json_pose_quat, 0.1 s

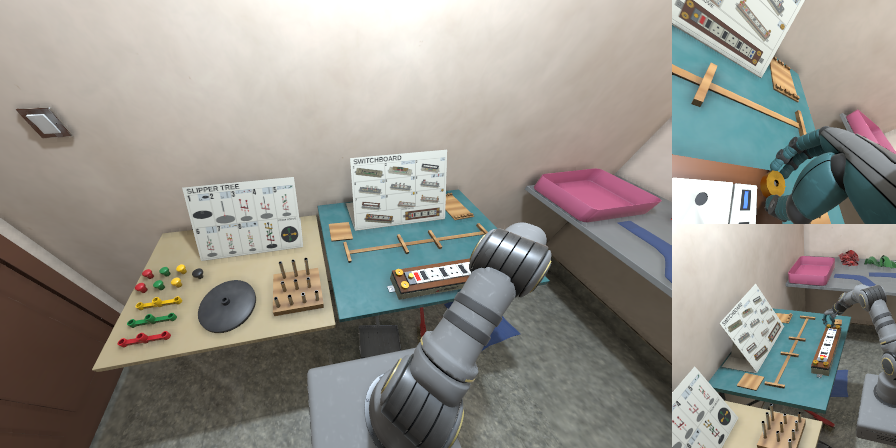R 407 -456 66, 0 0 -100, 81 -58 0, 21, tips 7 22 103, 22 54 104, 7 58 105. Base. Head -10 44. Camera 21 143 695, 71 -12 -69, -17 -98 0
{"arm": {"position": [0.407, -0.456, 0.066], "rotation": [0.001, -0.889, -0.458, 0.002], "gripper": 0.021, "thumb": [0.007, 0.022, 0.103], "index": [0.022, 0.054, 0.104], "middle": [0.007, 0.058, 0.105]}, "base": [0.000, 0.000, 0.000], "head": [-0.173, 0.766]}

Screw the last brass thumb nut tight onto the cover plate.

{"arm": {"position": [0.407, -0.455, 0.065], "rotation": [0.002, -0.888, -0.459, 0.002], "gripper": 0.028, "thumb": [0.011, 0.018, 0.104], "index": [0.020, 0.060, 0.105], "middle": [0.007, 0.060, 0.106]}}
